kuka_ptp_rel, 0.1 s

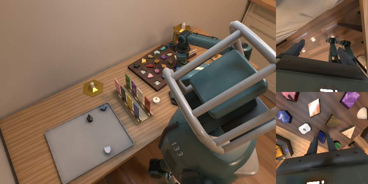R joints 94 140 -106 103 84 -77 -39, 52 -630 42, 1 0 -100, 5 -100 0, 29. L joints 5 104 9 127 110 -93 38, 311 361 233, 0 0 -100, 0 -100 0, 110. Torso joints 424. Base. Camera 208 295 922, 6 -62 -78, -99 -10 0

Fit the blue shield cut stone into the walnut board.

R: PTP_REL {A1 -0.31, A2 0.21, A3 3.43, A4 1.53, A5 0.88, A6 -3.16, A7 -0.96}
L: PTP_REL {A1 -0.10, A2 -0.01, A3 -0.03, A4 0.04, A5 -0.09, A6 0.10, A7 0.03}
